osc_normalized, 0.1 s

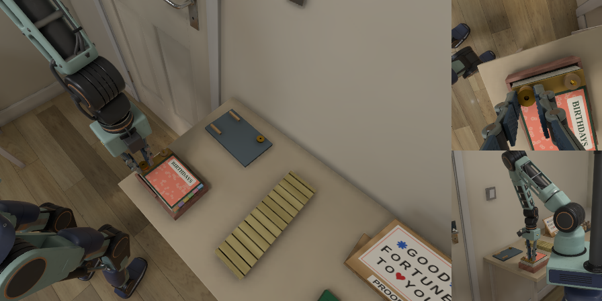R 274 -277 97, 1 1 -100, 90 -44 1, 22. Base. Camera 56 -579 676, 49 17 -86, 35 -94 2

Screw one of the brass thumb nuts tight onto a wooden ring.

[0.000, 0.000, 0.000, 0.008, 0.007, -0.331, 0.76, 0.000, 0.000, 0.000]
